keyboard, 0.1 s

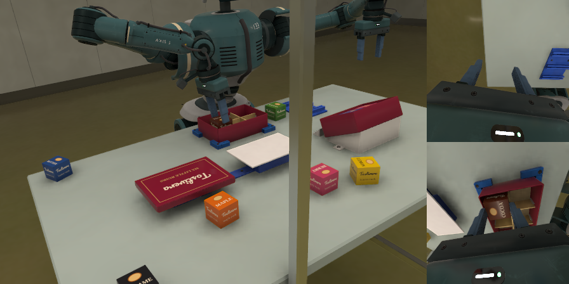R -13 392 1026, 15 99 1, -52 7 85, 49. L 527 312 1310, 0 100 0, -94 0 -34, 66. Base. Camera 469, -3 42 91, 100 8 0

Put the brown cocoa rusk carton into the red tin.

R> d1 f2 s1 x1
